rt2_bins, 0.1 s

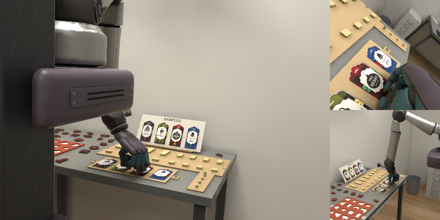R 435 48 7, 0 8 -100, 1 -100 -8, 6, tips 17 32 107, 18 63 111, 6 43 74, -10 40 66, -21 39 59. Base. Camera -393 -373 348, 92 36 -15, 37 -93 6

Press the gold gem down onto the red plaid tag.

0 134 113 132 127 128 128 237 128 128 128 128 128 128 128 128 128 128 128 128 128 128 128 128 128 128
